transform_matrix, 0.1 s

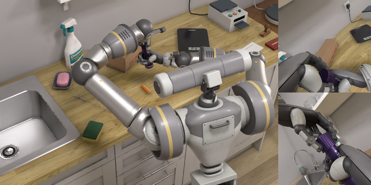R 606 101 208, -28 95 -14, 91 31 29, 0, tips 1 48 93, 15 33 77, 5 32 62, -6 22 59, -14 24 65. L 622 59 260, -2 -19 -98, -100 -2 2, 26, tips 12 -20 105, 20 -58 105, 5 -59 105, -9 -34 48, -18 -34 43. Camera -750 573 1335, 70 -24 -67, -34 -94 -1
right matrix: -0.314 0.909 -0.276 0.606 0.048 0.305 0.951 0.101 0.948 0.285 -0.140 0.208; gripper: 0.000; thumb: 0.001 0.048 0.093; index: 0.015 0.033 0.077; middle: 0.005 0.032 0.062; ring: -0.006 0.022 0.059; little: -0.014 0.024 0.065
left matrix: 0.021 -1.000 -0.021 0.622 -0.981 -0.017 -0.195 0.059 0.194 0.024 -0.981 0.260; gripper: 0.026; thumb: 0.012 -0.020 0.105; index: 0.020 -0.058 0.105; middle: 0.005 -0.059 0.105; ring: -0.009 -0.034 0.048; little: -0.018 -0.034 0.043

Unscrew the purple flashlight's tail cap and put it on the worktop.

right matrix: -0.318 0.908 -0.273 0.606 0.051 0.304 0.951 0.100 0.947 0.289 -0.143 0.208; thumb: 0.008 0.074 0.073; index: 0.014 0.031 0.075; middle: 0.006 0.028 0.058; ring: -0.008 0.023 0.052; little: -0.013 0.023 0.059
left matrix: 0.458 -0.889 -0.024 0.624 -0.873 -0.445 -0.200 0.058 0.167 0.112 -0.979 0.260; gripper: 0.011; thumb: 0.014 -0.037 0.100; index: 0.019 -0.052 0.103; middle: 0.005 -0.051 0.102; ring: -0.009 -0.035 0.047; little: -0.018 -0.035 0.042
